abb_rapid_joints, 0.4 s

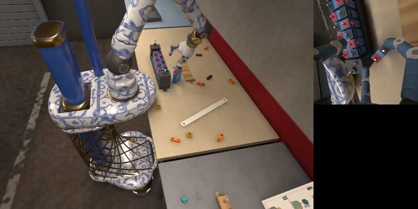R joints -18 23 -7 116 33 60 39, 379 177 1000, -31 37 -88, 58 -66 -48, 79, tips 0 -48 146, 41 24 146, -41 24 146. Torso joints 586. Base. Camera 80 -659 1607, 15 64 -75, 98 -19 3
MoveAbsJ [-18.1,23.3,-7.3,116.1,32.7,60.3,38.7], vmax, fine, tool0;
g_MoveTo 79.2;
Set_thumb [0.0,-47.6,146.2];
Set_index [41.3,24.0,146.4];
Set_middle [-41.1,23.6,146.2];
Set_torso [585.6];
Set_base [0.0,0.0,0.0];

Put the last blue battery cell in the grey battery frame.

MoveAbsJ [-17.1,24.0,-7.7,115.8,33.8,61.2,39.4], vmax, fine, tool0;
g_MoveTo 79.6;
Set_thumb [0.0,-47.8,146.2];
Set_index [40.7,23.6,146.4];
Set_middle [-40.8,24.2,146.2];
